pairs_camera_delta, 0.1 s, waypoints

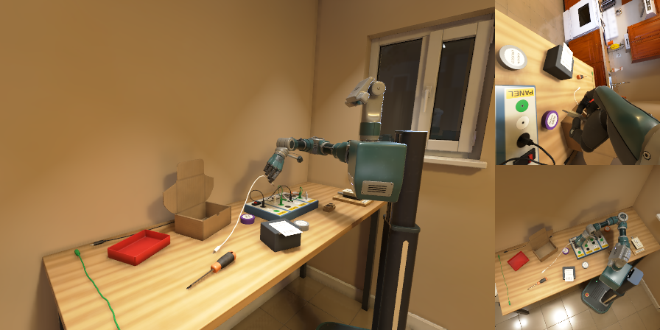R 99 82 1154, -52 84 16, -5 16 -99, 1, tips 18 36 106, 19 58 107, 6 46 62, -10 43 56, -22 42 50. Base. Camera 453, 2 -99 -16

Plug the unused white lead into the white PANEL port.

position x=-18 y=-1 z=+16 rotation rx=+1.0 ry=+5.9 rz=+7.6 grip=-1 thumb thumb_x=+1 thumb_y=+10 thumb_z=-5 index index_x=+1 index_y=-10 index_z=-5 middle middle_x=+0 middle_y=+0 middle_z=+0 ring ring_x=+0 ring_y=+0 ring_z=+0 little little_x=+1 little_y=+0 little_z=+1 | base forward=+0 left=+0 turn_left=+0.0
